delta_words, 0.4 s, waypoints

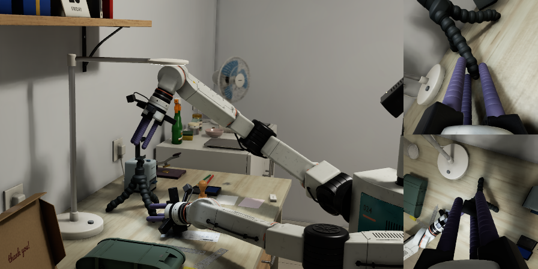R -194 381 1717, -44 87 -21, -72 -19 67, 31. L -133 592 1638, -66 28 70, 73 48 50, 31. Camera 1372, 1 20 98, 100 -3 0

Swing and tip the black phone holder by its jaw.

R right 2 up 1 near 1 ccw 13 close 8 L right 0 close 7
